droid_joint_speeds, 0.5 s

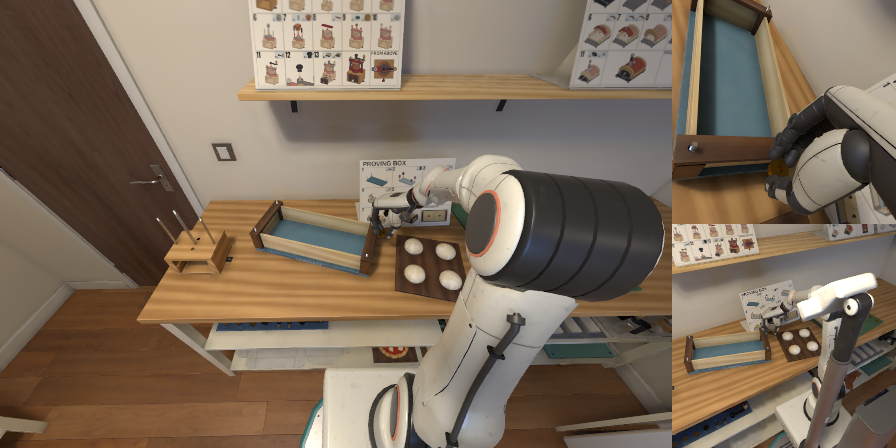R joints 14 11 112 31 50 -97, 602 -18 1020, -1 -2 -100, 77 64 -2, 19, tips 22 44 177, 34 83 178, 9 86 178, -14 61 79, -32 60 72. Torso joints 544. Base. Head 0 44. Camera 24 156 1615, 72 0 -69, 0 -100 0

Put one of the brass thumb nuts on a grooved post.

[-0.53, 0.18, -0.29, -0.11, 0.18, -0.06, 0.97, 0.000, 0.000, 0.000, 0.000, 0.000, 0.000, 0.000, 0.000, 0.000, 0.000, 0.000, 0.000, 0.000, 0.000, 0.000, 0.000, 0.000, 0.000, 0.000, 0.00, 0.00]
